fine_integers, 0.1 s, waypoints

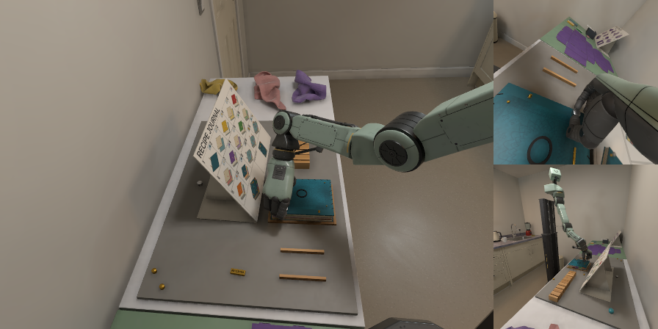R 529 -262 47, 0 3 -100, 21 98 3, 6, tips 22 37 129, 24 71 132, 8 52 89, -13 49 79. Base. Camera 499 372 817, 15 -73 -67, -99 -12 -8
52912,-26159,4706,3390,31209,423,570,2195,3703,12878,2392,7116,13160,808,5249,8939,-1335,4860,7947,0,0,0

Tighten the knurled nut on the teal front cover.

52901,-26296,4693,4951,30989,415,0,2323,4536,12504,2486,6423,12698,810,5255,8423,-1334,4861,7506,-1,0,-2
